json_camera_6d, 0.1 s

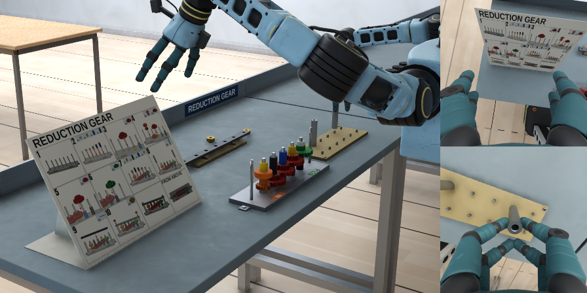R 392 -127 2233, 0 94 34, 25 -33 91, 12, tips 19 -13 130, 19 15 131, -19 6 127, -19 -6 127. L -110 -147 1400, -42 76 50, 45 -30 84, 112, tips 19 66 131, 19 -66 131, -19 -66 131, -19 66 131. Base. Camera 733, 0 -94 -34
{"right": {"position": [0.392, -0.127, 2.233], "rotation": [-0.968, -0.083, 0.237, 0.251, -0.327, 0.911], "gripper": 0.012, "thumb": [0.019, -0.013, 0.130], "index": [0.019, 0.015, 0.131], "middle": [-0.019, 0.006, 0.127], "ring": [-0.019, -0.006, 0.127]}, "left": {"position": [-0.110, -0.147, 1.400], "rotation": [-0.791, -0.573, 0.215, 0.448, -0.302, 0.842], "gripper": 0.112, "thumb": [0.019, 0.066, 0.131], "index": [0.019, -0.066, 0.131], "middle": [-0.019, -0.066, 0.131], "ring": [-0.019, 0.066, 0.131]}, "base": [0.000, 0.000, 0.000]}

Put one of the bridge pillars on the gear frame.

{"right": {"position": [0.381, -0.143, 2.199], "rotation": [-0.968, -0.081, 0.237, 0.250, -0.327, 0.911], "gripper": 0.000, "thumb": [0.019, 0.001, 0.124], "index": [0.019, -0.007, 0.120], "middle": [-0.019, -0.007, 0.121], "ring": [-0.019, 0.007, 0.121]}, "left": {"position": [-0.110, -0.147, 1.400], "rotation": [-0.791, -0.573, 0.214, 0.448, -0.304, 0.841], "gripper": 0.112, "thumb": [0.019, 0.066, 0.131], "index": [0.019, -0.066, 0.131], "middle": [-0.019, -0.066, 0.131], "ring": [-0.019, 0.066, 0.131]}, "base": [0.000, 0.000, 0.000]}
